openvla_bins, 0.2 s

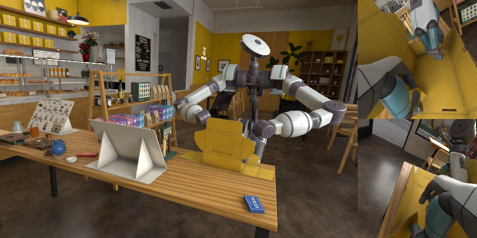R 265 213 1358, 3 97 24, 79 12 -60, 35, tips 22 20 139, 23 96 140, 9 54 93. L 340 258 1226, -5 97 22, 100 6 -7, 0, tips 25 -48 132, 28 -67 134, 9 -56 76. Base. Camera 530, 4 -98 -21

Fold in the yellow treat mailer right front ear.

142 133 134 136 124 123 73 128 128 128 128 128 128 128 128 128 128 128 128 128 128 128 0 128 128 128 128 128 128 128 128 128 128 128 128
